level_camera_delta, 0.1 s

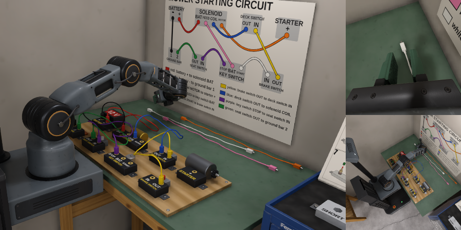R -43 512 1588, -46 50 73, 84 -1 54, 27. Base. Camera 1448, 2 35 94, 100 -4 0

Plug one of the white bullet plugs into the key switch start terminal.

R503524499501501500500 B500500500
